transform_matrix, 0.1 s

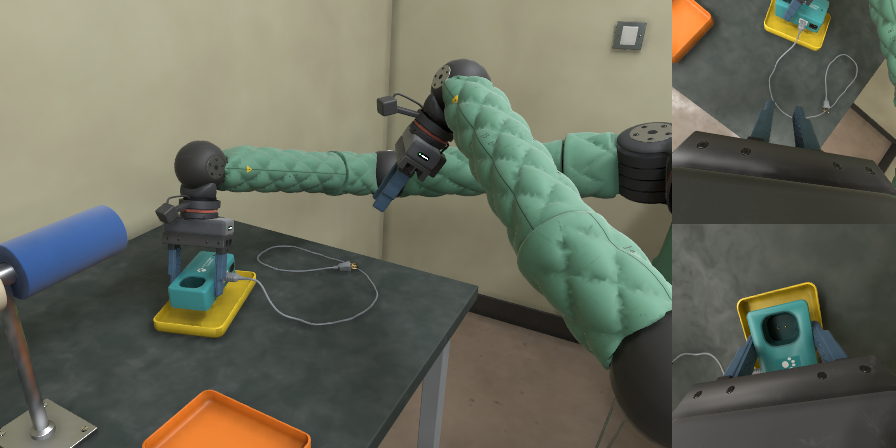R 937 -399 58, 18 27 -95, 84 -54 0, 70. L 644 -280 223, 48 -23 -85, -43 -90 0, 27. Camera 1026 462 556, -34 -84 -41, -93 38 0
right matrix: 0.512 0.841 0.177 0.937 0.796 -0.541 0.271 -0.399 0.324 0.002 -0.946 0.058; gripper: 0.070
left matrix: 0.764 -0.430 0.481 0.644 -0.364 -0.903 -0.229 -0.280 0.532 0.000 -0.847 0.223; gripper: 0.027

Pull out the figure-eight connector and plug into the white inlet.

right matrix: 0.512 0.841 0.175 0.938 0.796 -0.541 0.270 -0.400 0.322 0.001 -0.947 0.051; gripper: 0.060
left matrix: 0.764 -0.429 0.481 0.644 -0.363 -0.903 -0.229 -0.280 0.533 0.000 -0.846 0.223
